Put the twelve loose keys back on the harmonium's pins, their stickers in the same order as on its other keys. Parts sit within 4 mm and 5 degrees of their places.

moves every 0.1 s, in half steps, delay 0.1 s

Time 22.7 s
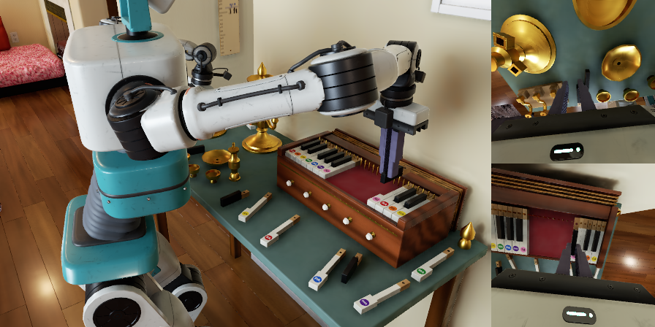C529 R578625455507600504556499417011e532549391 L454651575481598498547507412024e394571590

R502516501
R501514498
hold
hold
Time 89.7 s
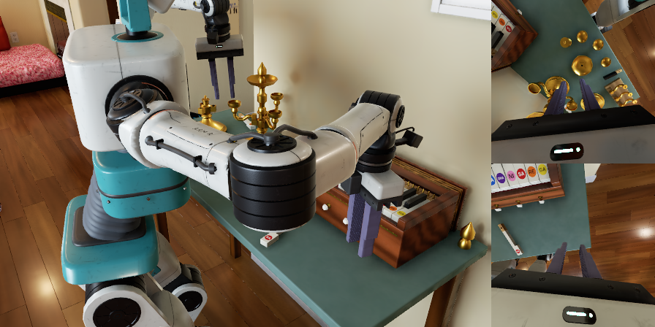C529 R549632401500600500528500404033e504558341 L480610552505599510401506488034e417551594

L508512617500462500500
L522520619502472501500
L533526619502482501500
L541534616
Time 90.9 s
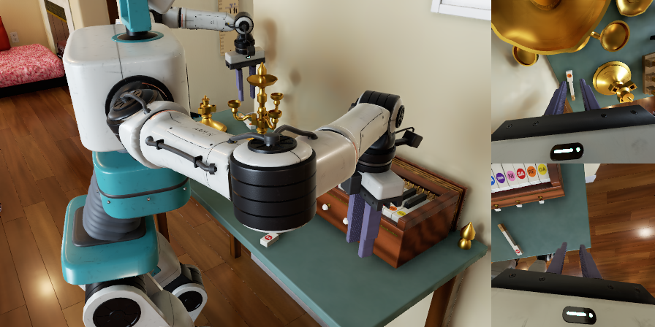C529 R549631401500600500528500404033e504558341 L500638612502599510408506462034e425561595

L509566519
L504554511
L501538507
L500520504
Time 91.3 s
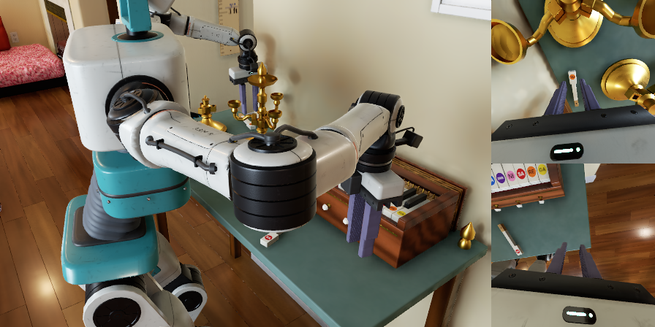C529 R549632401500600500528500404033e504558341 L501650616503599511408507462034e428563595

hold
hold
hold
L501508503
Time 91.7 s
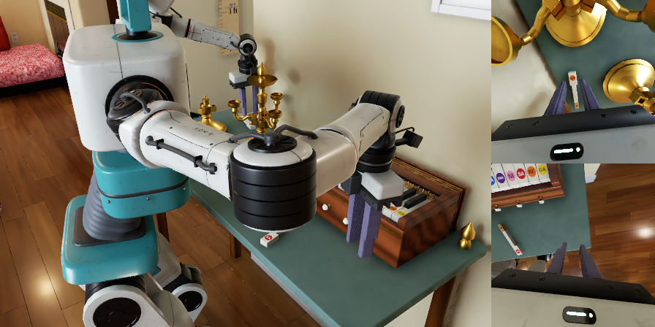C529 R549632401500600500528500404033e504558341 L501653616503599511408507462034e429563595

L501520507500502500500
L500528509
L499532506500502500500
L500532504
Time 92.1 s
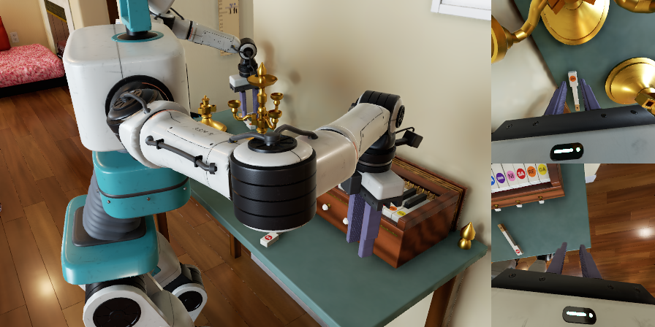C529 R549632401500600500528500404033e504558341 L501658618503599511407507463034e430564595

L501528503500500500466
L501518503
L501508503
hold
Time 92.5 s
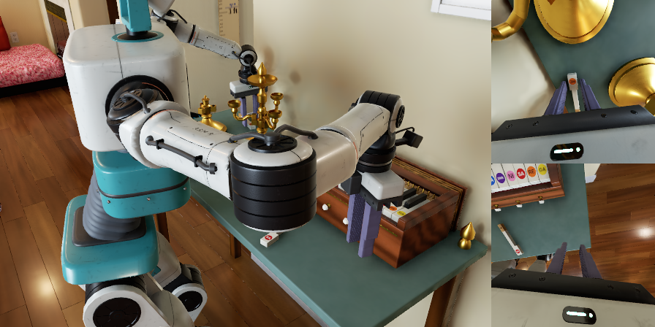C529 R549632401500600500528500404033e504558341 L501663618503599511407507463021e432566595

L500500500
hold
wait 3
L499480497
L498458495
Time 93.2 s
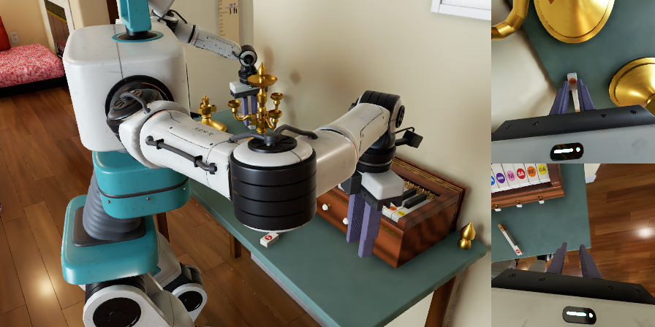C529 R549632401500600500528500404033e504558341 L501663618503599511407507463020e432565595

L496434489
L494418484
L492412479
L488412473
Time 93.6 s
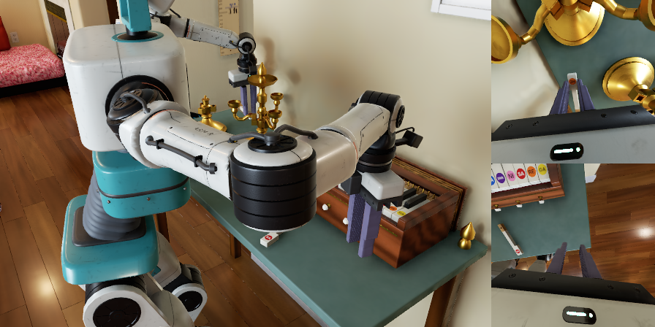C529 R549632401500600500528500404033e504558341 L500647615504599511407507463020e425562595

L483412464
L478414455
L475420448
L473428438
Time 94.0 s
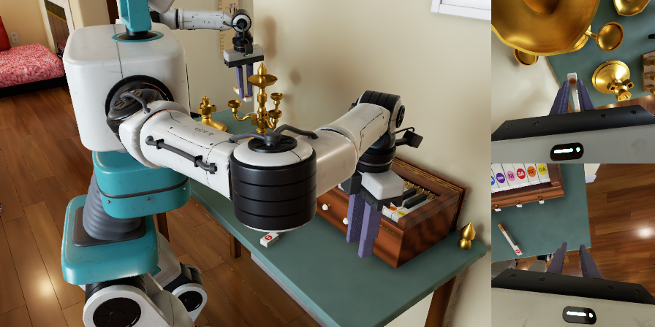C529 R549632401500600500528500404033e504558341 L496628607504599511407508463020e418561595

L469436425497502501500
L465444415497504501500
L464454402499510502500
L467464392499518502500
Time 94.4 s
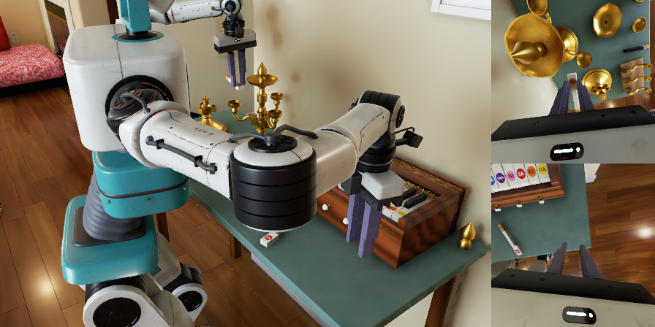C529 R549632401500600500528500404033e504558341 L490615593504599511407508465020e414561595

L472474383497526501500
L479484379495532502500
L493492377495534502500e540464498
L511498376495536502500e563450495
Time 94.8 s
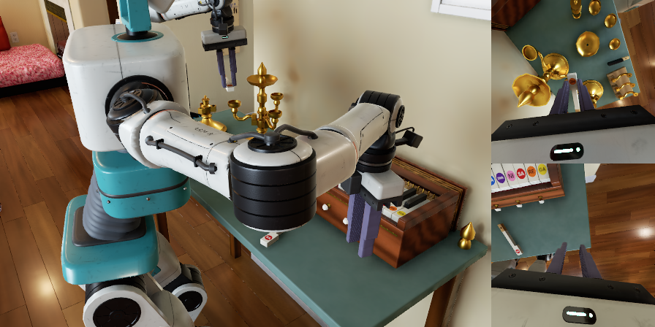C529 R549632401500600500528500404033e504558341 L484609568506599511402508482020e415559595

L530500382495538502500e584444488
L549504388496538500500
L565506395496538500500
L578506401496538500500
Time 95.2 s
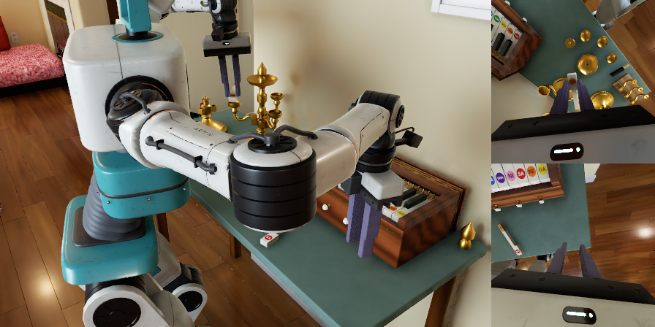C529 R549632401500600500528500404033e504558341 L490608543508599508401507510020e433548592

L588508408496538500500
L595510413496538500500e608478442
L598512416496538500500
L597516418496538498500
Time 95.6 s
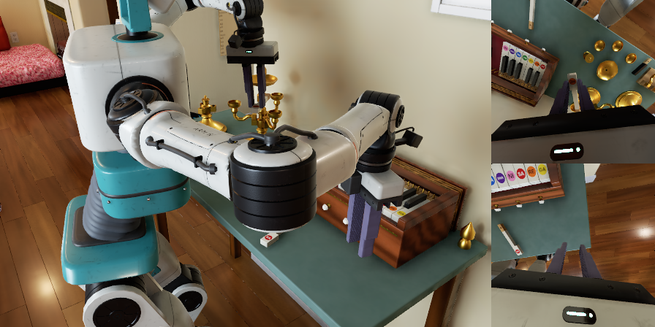C529 R549632401500600500528500404033e504558341 L508609524508600504407506537020e458540581

L595518417496538498500
L594520415496538498500
L591524411498538499500
L588526409498538499500
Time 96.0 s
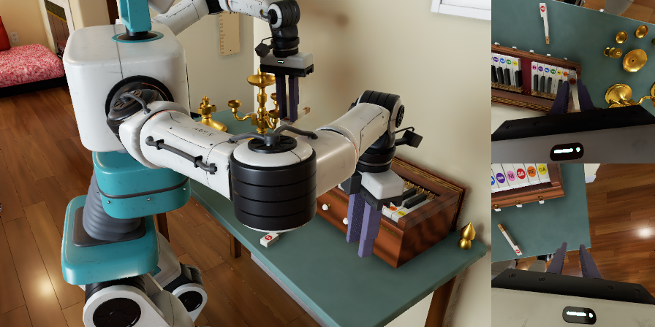C529 R549632401500600500528500404033e504558341 L528613506507600500421506562020e478542566

L583528405496534498500
L578530405496528498500
L569530412498520499500
L557530420499514497500
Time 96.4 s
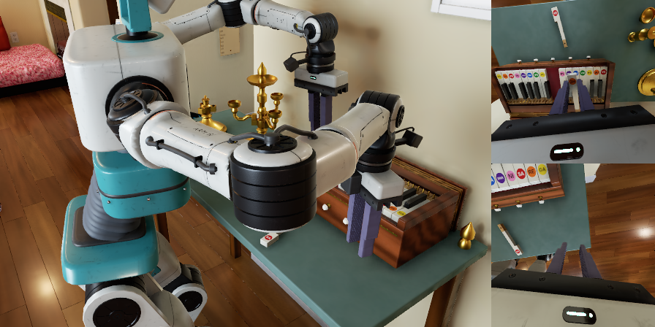C529 R549632401500600500528500404033e504558341 L548619485506600497440505580020e495550540

L543530436
L532528453
L518524473498502499500
L507518490
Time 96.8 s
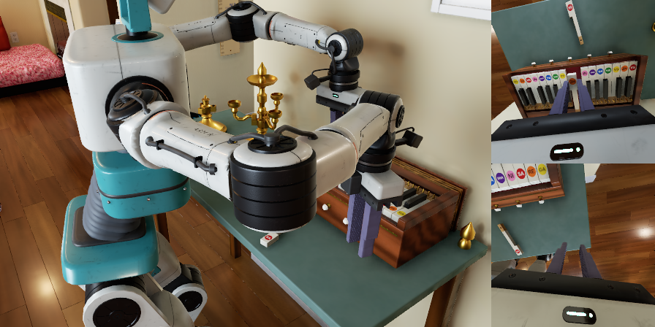C529 R549632401500600500528500404033e504558341 L556624473506600497444506583020e498554528

L501516498
L500514500
L500508500
L500504500
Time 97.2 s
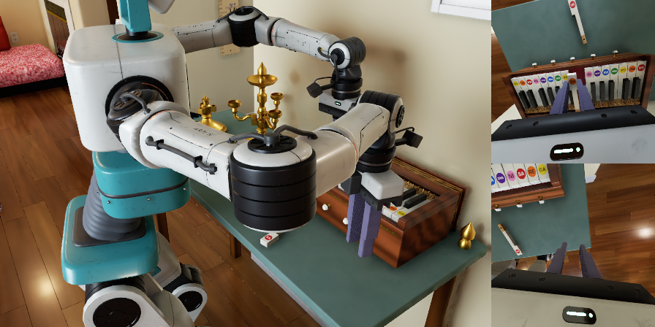C529 R549632401500600500528500404033e504558341 L556627472506600497445506583020e499556527

hold
hold
L502500501
L502502501500498500500
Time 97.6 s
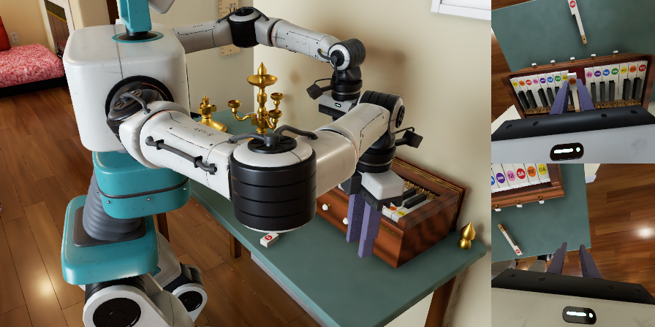C529 R549632401500600500528500404033e504558341 L556628472506600497445506583020e499556527

L500508500
L500514500
L500520500
L500522500
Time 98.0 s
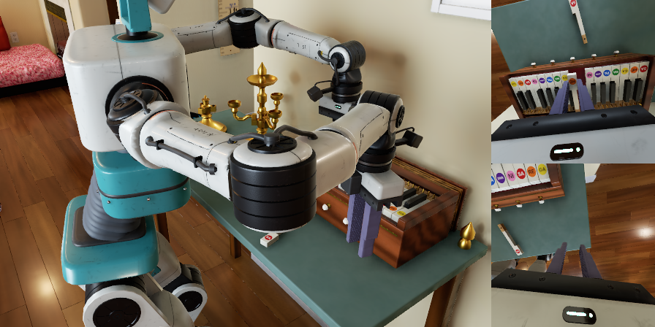C529 R549632401500600500528500404033e504558341 L557630472506600497444506583020e499557527

L500520500
L501516498
L501512498
L500508500
